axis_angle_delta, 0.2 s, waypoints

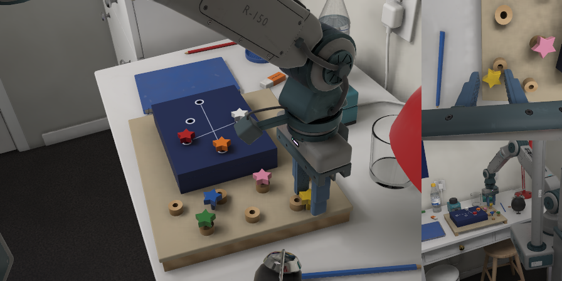R 599 257 60, 0 0 -100, -35 94 0, 36. Camera 499 -233 554, -5 79 -61, 100 -1 -10

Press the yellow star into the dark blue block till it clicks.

position: 0.0 0.0 0.0; gripper: 0.0
